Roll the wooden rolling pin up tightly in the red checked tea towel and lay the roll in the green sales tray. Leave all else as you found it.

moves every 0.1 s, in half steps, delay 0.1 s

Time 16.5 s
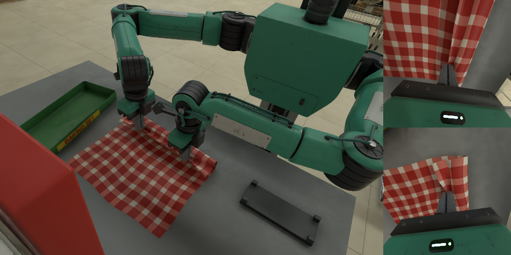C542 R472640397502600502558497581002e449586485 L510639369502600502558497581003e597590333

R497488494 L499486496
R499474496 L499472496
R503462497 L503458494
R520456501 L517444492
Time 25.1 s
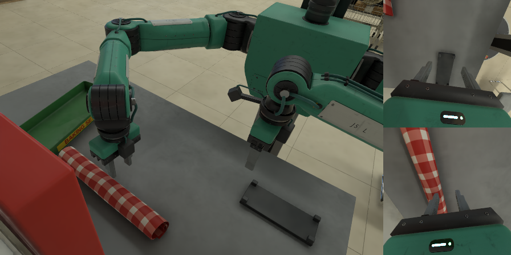C542 R467633350500600500558500581042e456583441 L552609349502600502558497581076e638572315

hold
R503498503
R508506512
R512516519500498500500
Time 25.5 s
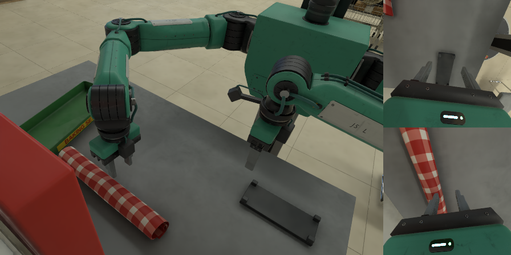C542 R467633350500600500558500581042e456583441 L552609349502600502558497581076e637572315

R507522510
R499522496
R484510477
R475496461
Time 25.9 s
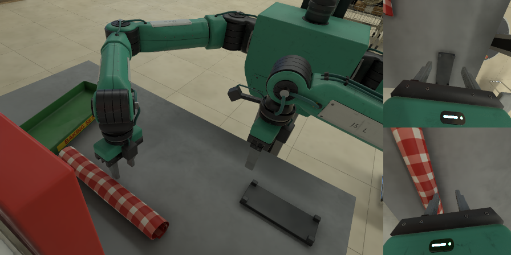C542 R468637351500600500558500582042e455586442 L552609349502600502558497581076e637572315

R472492455
R472498455
R470504456
R470506456
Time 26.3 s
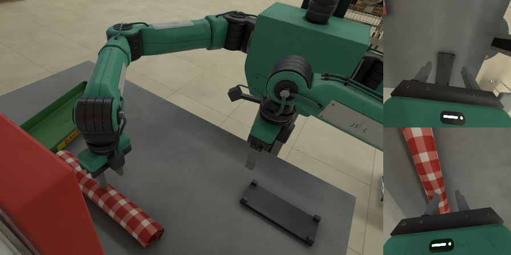C542 R461637342500600500558500582042e459585434 L552609349502600502558497581076e637572315

R470514456
R473520459
R485518475500500500500
hold
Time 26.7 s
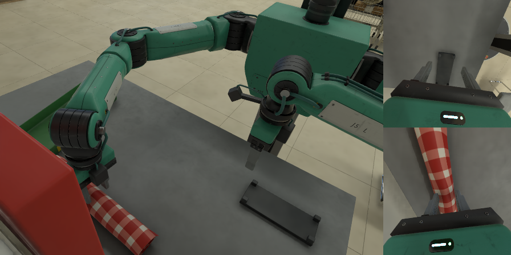C542 R454638333500600500558500582043e464585424 L552609349502600502558497581076e637572315

R503508503
hold
hold
hold
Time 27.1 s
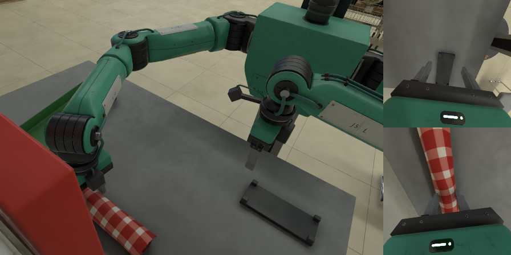C542 R454639331499600499558501582043e465585423 L552609349502600502558497581076e637572315

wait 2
R503500506503500497539
R504498504
R506500500
R506506497
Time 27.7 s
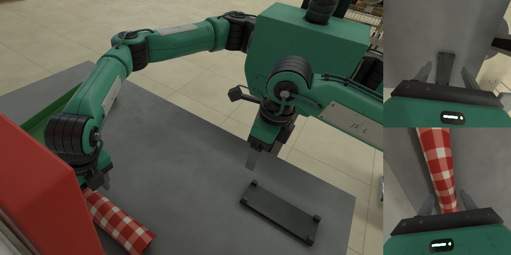C542 R454639331500600500558500582077e465586423 L552610349502600502558497581076e638572315

R506522497
R504534496
R503530497
R504520499
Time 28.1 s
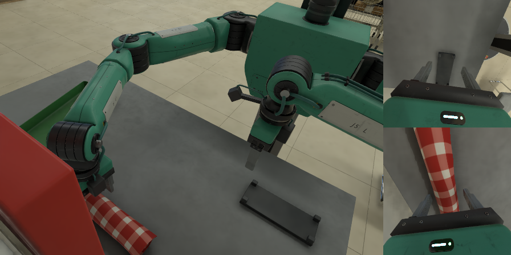C542 R454644330501600501558499582082e466588422 L552609349502600502558497581076e638572315

hold
R503500503
hold
hold
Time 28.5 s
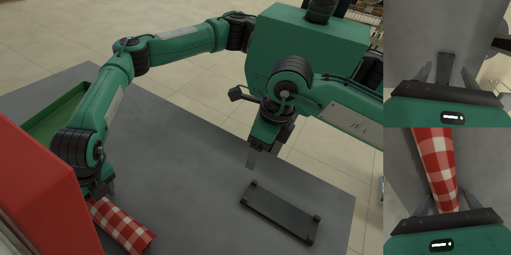C542 R455647330501600501558499582082e466589422 L552609349502600502558497581076e638572315

R501498501500502500460
R501498501500502500460
R503496500500500500460
R503496500500500500460
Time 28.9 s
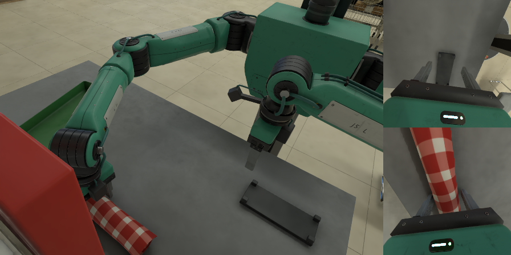C542 R454647330501600501559499581059e466589422 L552610349502600502558497581076e638572315

R501496501500500500490
R503496503500500500490
R503496503500500500490
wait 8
R503472503
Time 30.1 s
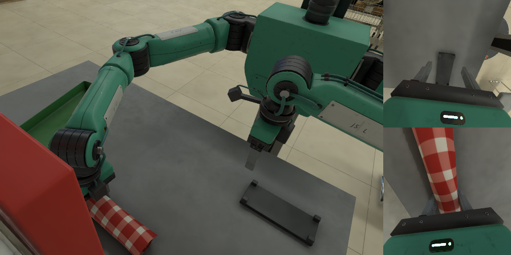C542 R455647330501600501558499581050e466589422 L552610349502600502558497581076e638572315

R501446504
R500422506499502501500
R492412515500506503500
R471428546501522501500
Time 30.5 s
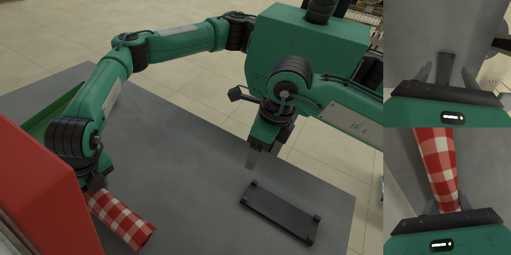C542 R454638331501600501559499581050e465585423 L552610349502600502558497581076e638572315

R449458577500540500500
R437482597500550500500
R433492601500552500500
R434496599500550500500
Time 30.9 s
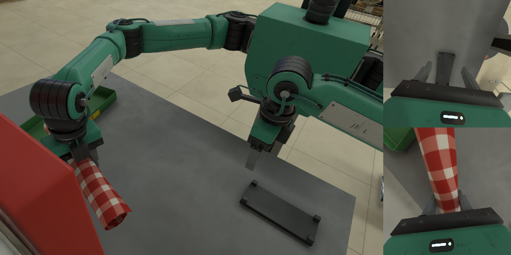C542 R445628345500600500578500563050e458581436 L552610349502600502558497581076e638572315

R437496600500550500500
R437496600501552501500
R437496600501552501500e484498577
R435496598501552501500e489496576
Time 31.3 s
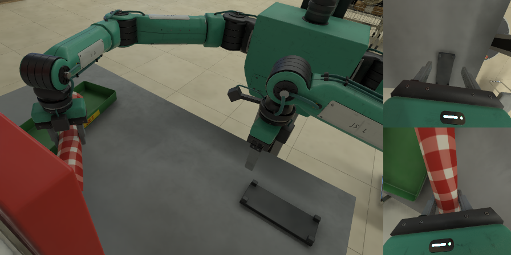C542 R430628367500600500596500528050e451582457 L552610349502600502558497581076e638572315

R434494599500552500500e492498573
R438494595500550500500
R441494593501548501500
R452496577501540501500
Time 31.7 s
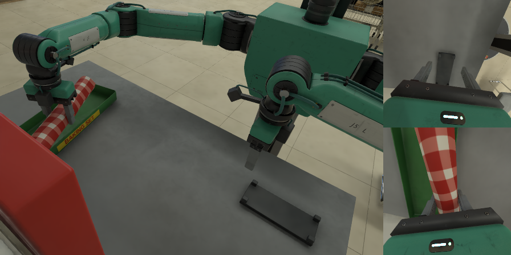C542 R415628389500600500599500489050e449582475 L552609349502600502558497581076e638572315

R461498561501532501500
R477508537500520500500
R492518515500508500500
R500512503
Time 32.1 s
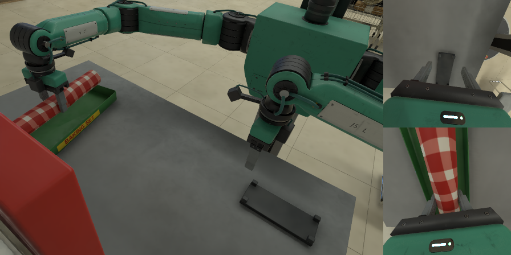C542 R407629402500600500594500466050e449582484 L552609349502600502558497581076e638572315

hold
hold
hold
hold
hold
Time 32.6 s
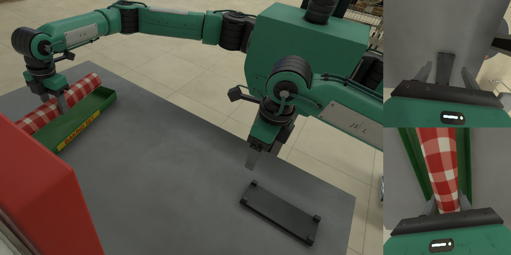C542 R406632403500600500594500465050e449583484 L552610349502600502558497581076e638572315

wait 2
R504518499
R504540499
R503550500
R503544500
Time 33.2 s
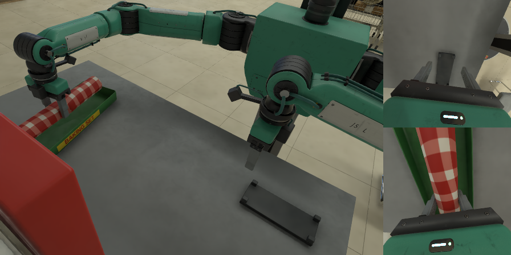C542 R406637402500600500594500465050e449585484 L552610349502600502558497581076e638572315

R504534502
R504522502
R504508502
R503498500
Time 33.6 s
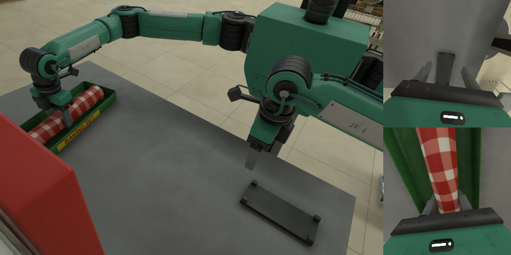C542 R407646402500600500594500465050e449587484 L552610349502600502558497581076e638572315

hold
hold
R501500501500500500526
hold
hold
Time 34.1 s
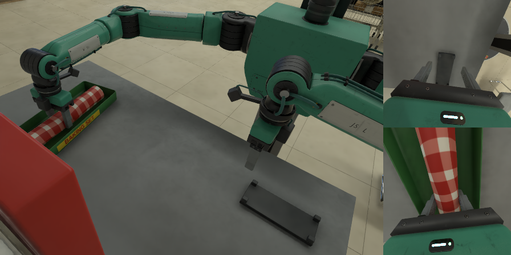C542 R406646402500600500594500465063e449587484 L552610349502600502558497581076e638572315

hold
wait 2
R503494500
R503476500
R503456500
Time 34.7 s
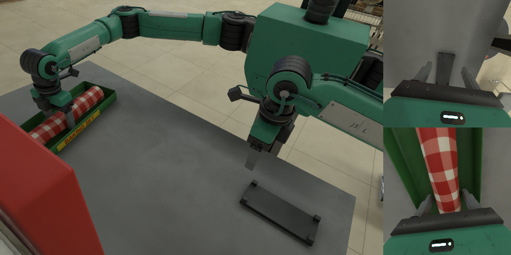C542 R406645402500600500594500465076e449587484 L552610349502600502558497581076e638572315

R504436502
R504422502
R510414505e499472496 Le497504500
R517414509e500470500
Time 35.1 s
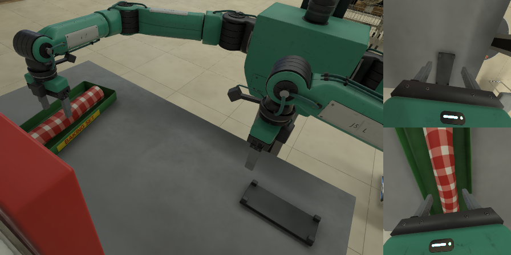C542 R407631403500600500594500465076e449584484 L552609349502600502558497581076e638572315

R532418517
R544428524
R546440526
R542452521
